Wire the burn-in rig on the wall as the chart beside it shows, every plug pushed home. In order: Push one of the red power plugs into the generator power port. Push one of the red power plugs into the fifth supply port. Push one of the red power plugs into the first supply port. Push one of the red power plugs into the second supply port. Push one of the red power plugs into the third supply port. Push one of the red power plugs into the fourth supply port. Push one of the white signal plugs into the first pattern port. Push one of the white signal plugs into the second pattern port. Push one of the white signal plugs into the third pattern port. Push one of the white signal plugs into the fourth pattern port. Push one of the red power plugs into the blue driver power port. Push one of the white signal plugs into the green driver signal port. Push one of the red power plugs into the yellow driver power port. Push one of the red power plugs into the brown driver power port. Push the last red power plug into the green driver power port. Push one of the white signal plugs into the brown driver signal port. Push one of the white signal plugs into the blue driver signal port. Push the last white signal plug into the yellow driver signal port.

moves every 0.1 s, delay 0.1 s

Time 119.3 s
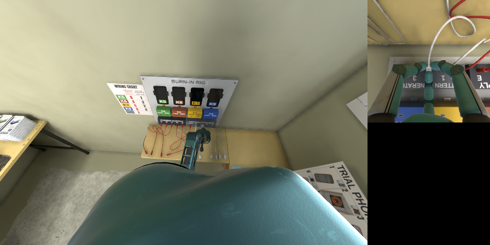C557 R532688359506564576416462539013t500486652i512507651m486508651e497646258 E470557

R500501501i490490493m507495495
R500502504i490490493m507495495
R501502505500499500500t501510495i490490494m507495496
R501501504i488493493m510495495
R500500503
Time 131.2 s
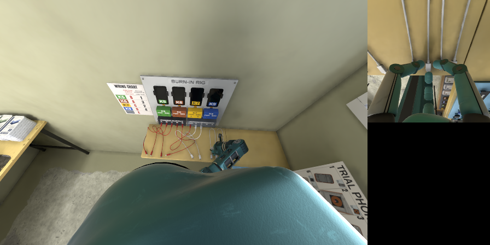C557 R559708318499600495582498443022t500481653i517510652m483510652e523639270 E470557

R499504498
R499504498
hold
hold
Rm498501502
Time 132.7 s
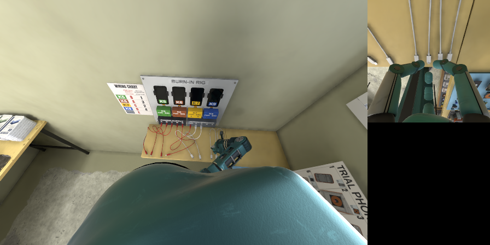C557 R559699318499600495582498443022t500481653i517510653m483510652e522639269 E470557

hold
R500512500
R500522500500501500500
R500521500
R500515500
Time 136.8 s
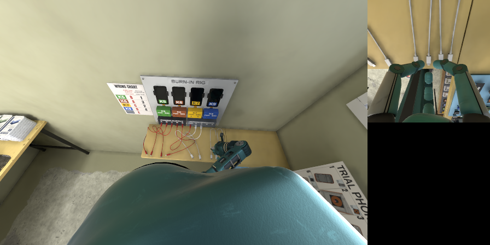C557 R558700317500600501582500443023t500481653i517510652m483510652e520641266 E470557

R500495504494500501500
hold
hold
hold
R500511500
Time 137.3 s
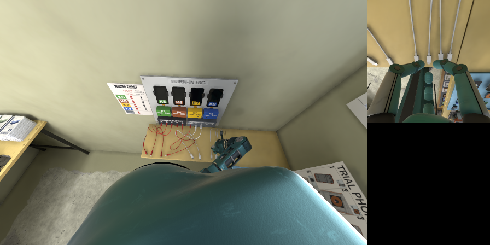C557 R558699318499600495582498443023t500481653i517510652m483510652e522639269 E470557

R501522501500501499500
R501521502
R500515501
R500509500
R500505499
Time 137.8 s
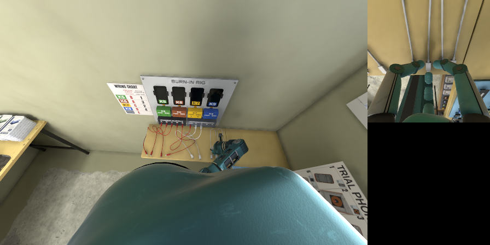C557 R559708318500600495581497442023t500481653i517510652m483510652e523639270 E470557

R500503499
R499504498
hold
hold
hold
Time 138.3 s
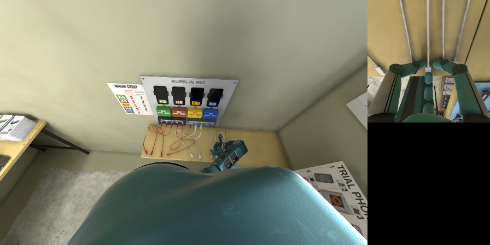C557 R559709318500600495581497442023t500481653i517510652m483510652e523639270 E470557

R500500500504500500500t500505500i496498500
R500500499507500500500t500506500
R500500499505500500500t500506500i496498500
Rt500500499i496497500
Rt500503499i498499499m502499500
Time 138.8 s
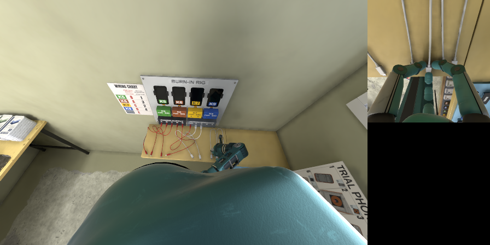C557 R559709318500600501581501442018t500485653i514508653m482510652e521640268 E470557

Rt500506497i494497496m506497497
Rt500508497i494496496m507496497
R500497500
R500492500t500507497i492496496m507496497
R500487500t500508497i491495496
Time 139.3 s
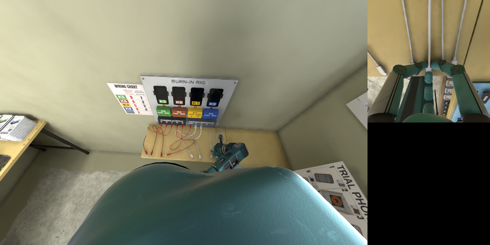C557 R559708318500600501581501442014t500486652i513508652m485508651e521640267 E470557

R499482501501499499500t500509496i490494495m506496497
R498478502503494493500t500509495i489493494m507496496
R497476503506488486500t500510495m508495496
R495474506508480481500t500511494i487492492m509494495
R493472509508474478500i486491492m510494495
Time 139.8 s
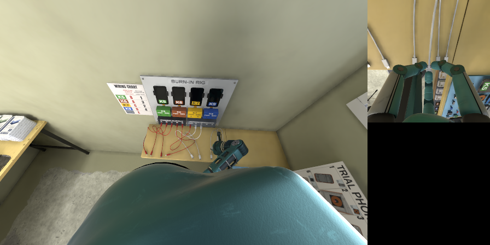C557 R558697319514599509588491453013t500487652i513507652m486508651e516642264 E470557

R492476511507471477500t500512494i485491491m511493494
R493482513505470477500t500513494i485490491m512493494
R494487514503470478500i485490491
R493492513502469478500t500511495i487491493m509494495
R493496513500468478500i488492493m508495495
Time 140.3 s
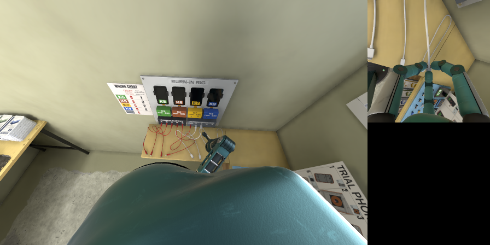C557 R555685326542583535589454502013t500487652i513507652m486508651e505646259 E470557

R493498513498469478500i488492493
R492499512497469479500t500512494i486490492m510494494
R493501511496468479500t500511495i488491493m508495496
R493502511495468479500t500512494i486490492m510494495
R492502512495469479500t500514493i485489490m512493493
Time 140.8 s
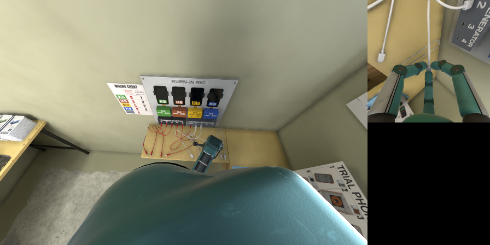C557 R552685334544568559547427549013t500487652i513507652m486508651e500647255 E470557

R492502512495469479500t500515492i483488489m514492492
R492502513494468479500t500513493i486489491m511494493
R492502515493468479500t500514492i484488489m513493492
R491502517493469479500t500515492i483488489m514492492
R492503519494469479500i483488489
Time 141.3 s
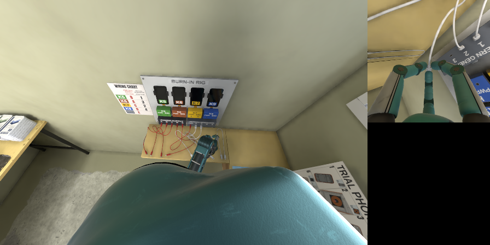C557 R547686342529561574479428567012t500487652i513507651m486508651e497647253 E470557

R492503521494469480500i484488489
R493504523493471481500i484488489
R494504524494474482500i484487489
R495504522495479484500i484487489
R496502518497484488500i484487489
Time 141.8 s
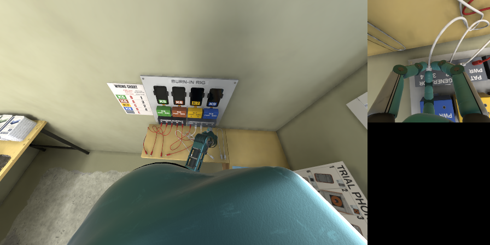C557 R543688354509563577425454547012t500487652i512507651m487508651e498646257 E470557

R498501510499491494500t501512493i487489491m511494493
Rt501510495i490490493m508495495
Rt500511495m510494494
hold
Ri487493493
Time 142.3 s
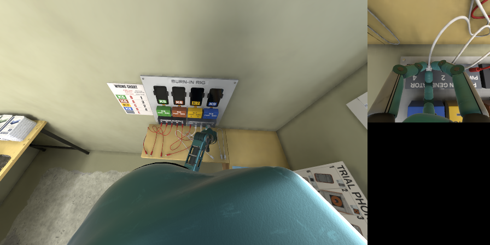C557 R542688358506564577416461539012t500487652i513507651m487508651e499646260 E470557

R500501502
R500502504
R500501505
R500500504
R500499503
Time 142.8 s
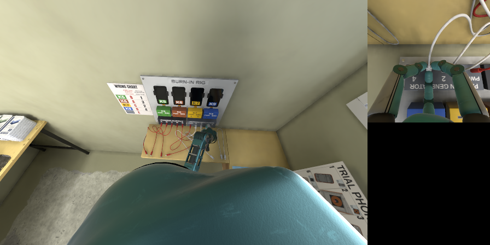C557 R542689360506564577416461539012t500487652i513507651m487508651e500646261 E470557

R499499502
R499500502
R500500502
R501500502t500512494i486492492m511493493
Rt500514493i484491491m513492492
Rt500515492i482490489m515491490
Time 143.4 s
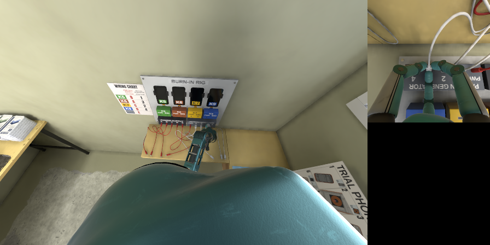C557 R542689361506564577416461539012t500487652i513507651m487508651e500646262 E470557

hold
Ri483490490m514492491
R500499501t500512494i486492492m512493493
R500497501t500510495i488493494m509495495
R500496500502500499500t500509496i489494495m508495496
R500495500506500499500i490494495m507496496
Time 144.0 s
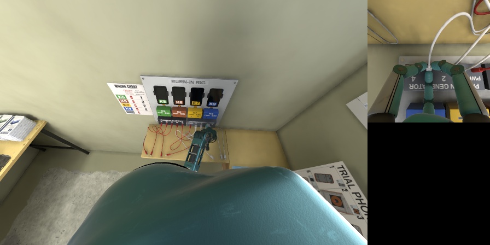C557 R542688360506564576416461539012t500487652i513507651m487508651e500646262 E470557

R500495499510500499500t500508496i490494495
R500497499513500499500i490494495m503499498
R500499500511500499500t500507497i491495496m499501501
Rt500506498i493496497m497502502
Rt500505498i494497497m496502502
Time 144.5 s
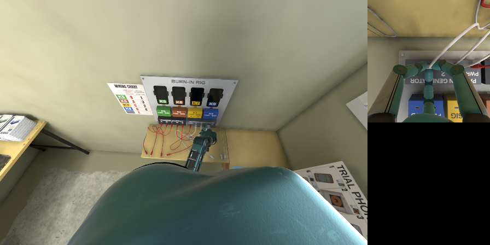C557 R542687360507551586415457532008t500487652i513508652m493504648e498647256 E470557

Rt500506498i493496497m498501501
Rt500507497i492495496m501500500
R500500502t500514493i484491491m509495495
R500500503t500521488i475485483m517490488
R500499504t500524485i471483479m519489485
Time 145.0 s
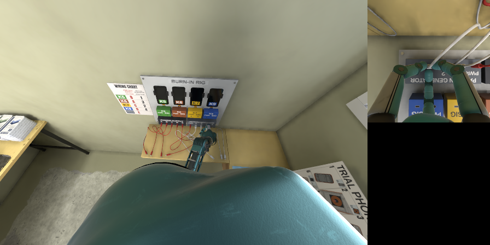C557 R542686360507550586415457532008t500487652i513508652m492505649e498647255 E470557

R500499504500499500500t500523486m515491488
R500500504
R500500505m514492489
R500500507
R500500510
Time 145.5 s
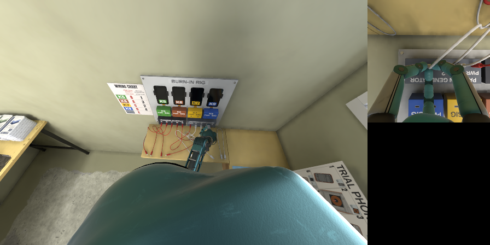C557 R542686361506550586415457531004t500488652i513507652m496502646e498647256 E470557

R501499512
R500499512
R500500511
R500501510
hold
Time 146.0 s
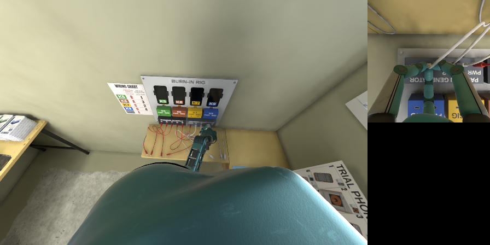C557 R542686363506551586415457531002t500488652i513507652m498501644e499646259 E470557

hold
hold
R500501508
R500501510501501500500
R500502510
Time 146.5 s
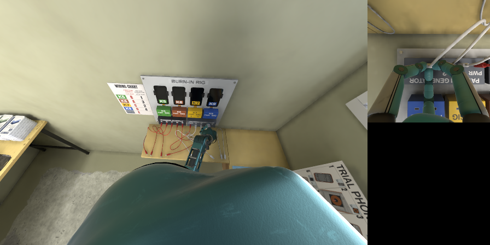C557 R542686363506551586415457531002t500488652i513507652m498501644e499646259 E470557

R500502511
hold
Rm511494492
hold
hold
R500500505
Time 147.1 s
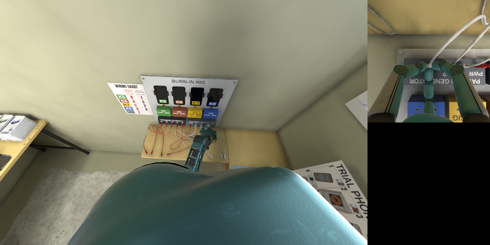C557 R543686364507550586416457532002t500488652i513507652m499501643e499646260 E470557

R500500500
R500500499500500500500
R499500497
hold
hold
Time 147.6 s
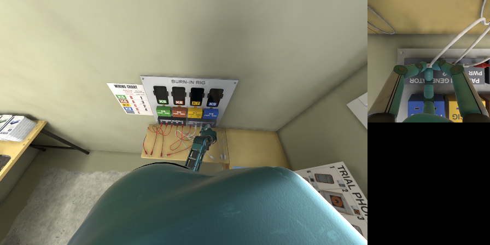C557 R542686362507550586416457532002t500488652i512507652m499501644e498647256 E470557

Ri472484480
R500500499t500516491i479488486m505497497
Rt500503497i493496495m494504504
Rt500494500i503502500m485508508
R499499494t500493500i505503500m483510508
R499496487t500493501i505503501m488507506
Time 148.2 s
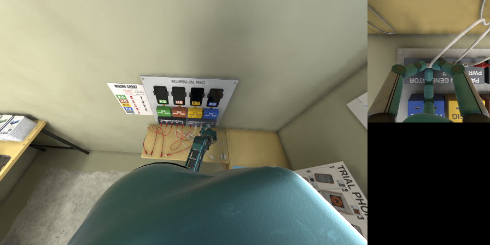C557 R542686362507550586416457532012t500484652i514508652m491505649e498646257 E470557

R499490480t500496501m495503502
R499483476499499500500t500499501
R502481476494497498500t500501500i500500501
R507483477487496496500i499500500
R516486474479493495500
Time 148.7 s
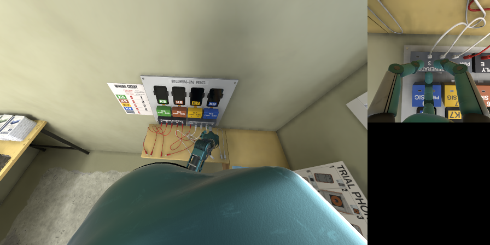C557 R543679350506556583414461532024t500480653i518510653m483510653e496647249 E470557

R525488470473489494500
R529493468470487495500
R529499469469487497500
R528510471470487499500
R526520472472487501500
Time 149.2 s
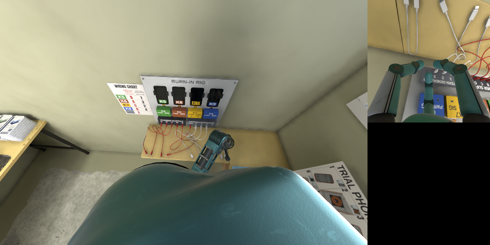C557 R556676332497589545405483527023t500480653i517510653m483510653e503646259 E470557

R521530476477489501500
R517537481482490501500
R513540485486492501500
R509538489490493500500
R506531493492494500500
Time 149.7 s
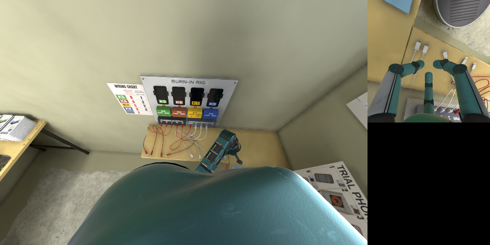C557 R565695320488599509402487513023t500480653i517510653m483510653e511643267 E470557

R503524495494495500500
R502513498497497500500
hold
R500500500
hold
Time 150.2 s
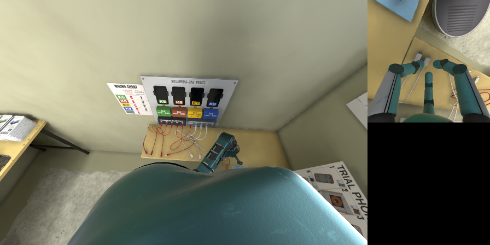C557 R566704318487599501401487508023t500480653i517510653m483510653e513642269 E470557

R499501500
R499507500
R500512500
R500510500
R499506500
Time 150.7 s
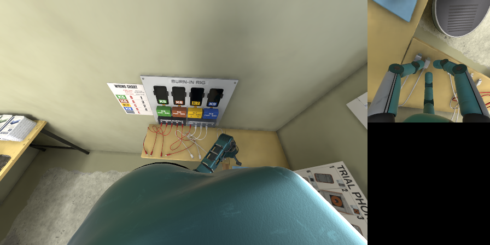C557 R566707318487599501401487508023t500480653i517510653m483510653e513642269 E470557

R494503500
R489502500
R491500501
hold
hold
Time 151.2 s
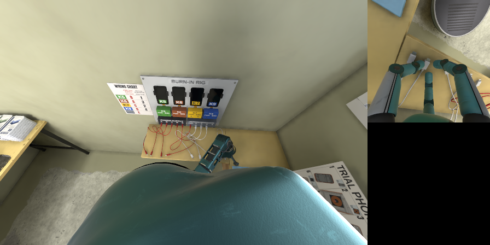C557 R563708318488599501401488508023t500481652i517510653m483510653e511643268 E470557

hold
R501493500
R501485500501501500500
R501481500504509501500
R501479499508517502500
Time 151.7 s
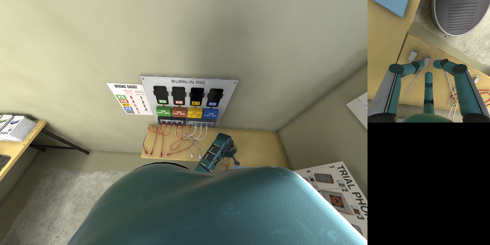C557 R563704318488599503401488510023t500480652i517510653m483510653e511643267 E470557

R502474500513526502500
R503470500515532502500
R503470500515534502500
R503473501515534503500
R503476501516534503500
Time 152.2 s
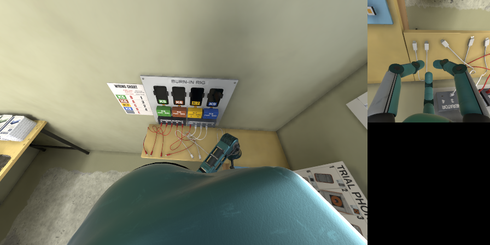C557 R565689319495594534421476556023t500480652i517510653m483510653e509644263 E470557

R503479500516534503500
R504482500516534505500
R505485500516533506500
R506489501516533507500
R506491501517532509500
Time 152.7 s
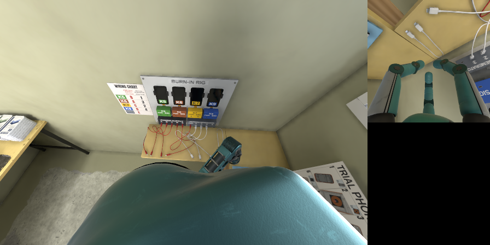C557 R568678320519580557470449581023t500480652i517510653m483510653e507645259 E470557

R505493502517531511500
R504496502517531513500
R505497502517531514500
R505498502516531515500
R504500501515531517500
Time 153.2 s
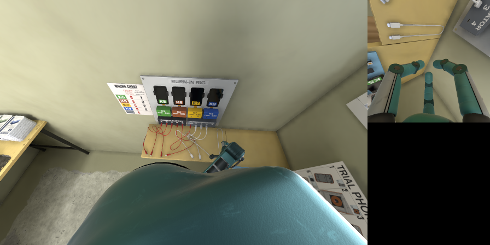C557 R571675321539567563530426560023t500480652i517510653m483510653e506646256 E470557

R503501501513531519500
R504503500511530520500
R503505499509530520500
R503507498506530521500
R502509498503530522500
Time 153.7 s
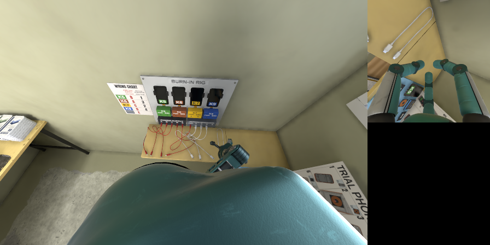C557 R573677321549571551578438511023t500480652i517510653m483510653e507646256 E470557

R501513497499530523500
R501516497496529524500
R502520498493527524500
R503524498489526524500
R504526499487523524500
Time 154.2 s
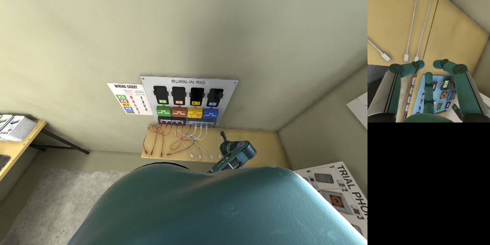C557 R573686319533592521591475466023t500480652i517510653m483510653e516643262 E470557

R504526500487519523500
R503523500488513519500
R501518499490509515500
R499510498495505508500
hold
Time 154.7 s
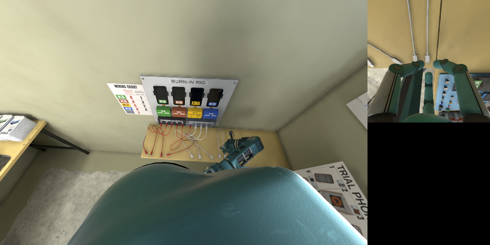C557 R574699318500600495582497443023t500480652i517510653m483510653e533633273 E470557

hold
hold
R499512502
R500523503
R500521502
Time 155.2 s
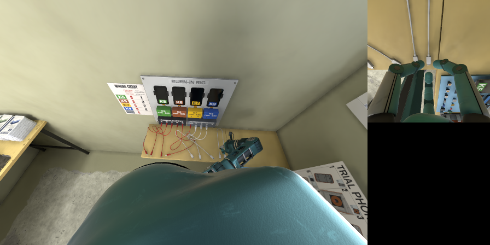C557 R573703318500600495582497443023t500480652i517510653m483510653e534632274 E470557

R500514501500499500500
R500508500
R500505499500500500500
R500504499
R500503498
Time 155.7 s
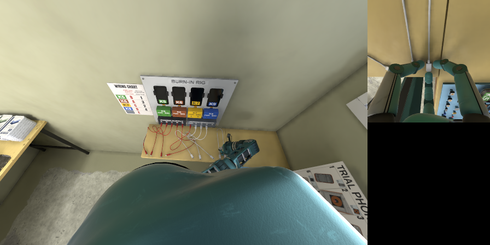C557 R573709318500600494583497444023t500480652i517510653m483510652e537630276 E470557

hold
R500502500
hold
hold
Rm501499500
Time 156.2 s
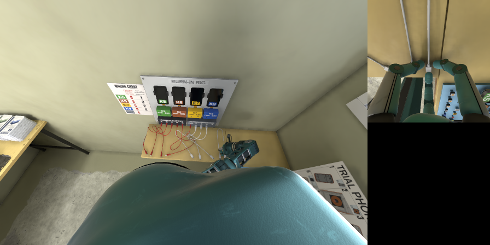C557 R573709318500600494583497444023t500480652i517510653m482510652e537630276 E470557

hold
Rt500502500i498499500m501500500
R500500500503500500500t500505500i495497500
R500500499507500500500t500505500
R499500499506500500500t500505500i495497500m499500500
Rt500501499i499499499m501499499
Rt500504498i495497497m506497498
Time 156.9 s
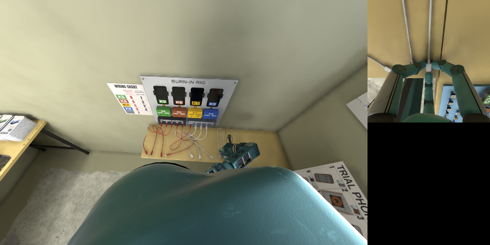C557 R573709318500600501583501444018t500485653i514508653m483510652e535632273 E470557

Rt500503498m505497498
R500500500
Rt500502499i497499499m502499499
R500499499t500500501i500500501m499500500
Rt500499500i501501500m499501500
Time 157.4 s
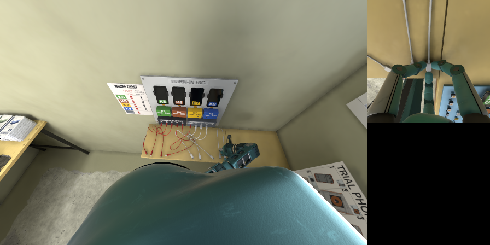C557 R573709318500600501583501444016t500485652i513508652m484509652e535632273 E470557

Rt500498500i502501500m498501500
Rt500498499m498501500
Rm499500500
Rt500498500i502501500
Rt500498500m502499500
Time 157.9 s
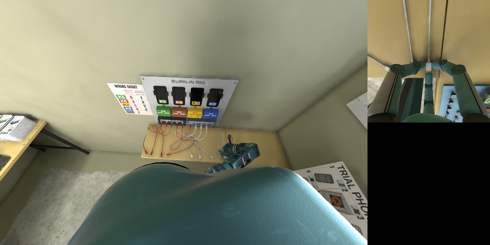C557 R573709318500600501583501444022t500482652i516509653m482510652e535632273 E470557

hold
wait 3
R500495500
R500487500
R500477501496500500500
R500472502493500500500
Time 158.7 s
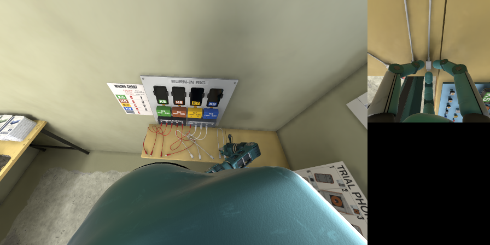C557 R573706318500600501583501444022t500481652i517510653m484510652e534633272 E470557

R500482502495500500500
R500496501
hold
hold
hold
